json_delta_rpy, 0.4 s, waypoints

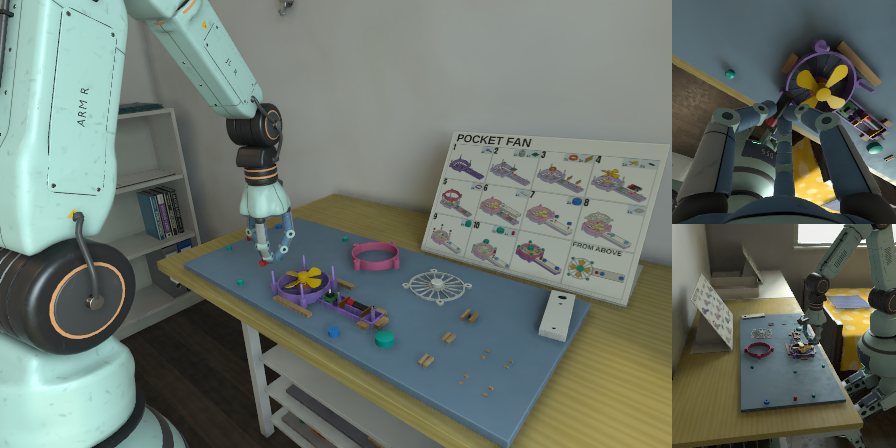R 326 99 98, 0 1 -100, 8 -100 -1, 6, tips 0 -18 147, 6 4 146, -6 4 146. Base. Camera -111 -498 441, 67 64 -37, 67 -74 -6

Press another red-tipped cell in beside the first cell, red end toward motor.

{"arm": {"position": {"x": 9.2, "y": -74.7, "z": -2.3}, "rotation": {"roll": -0.1, "pitch": 0.1, "yaw": -44.4}, "grip": 0.00, "thumb": {"thumb_x": 0.0, "thumb_y": 9.5, "thumb_z": -3.9}, "index": {"index_x": -9.1, "index_y": -6.1, "index_z": -6.2}, "middle": {"middle_x": 9.8, "middle_y": -6.8, "middle_z": -6.1}}, "base": {"forward": 0.1, "left": 0.0, "turn_left": 0.0}}
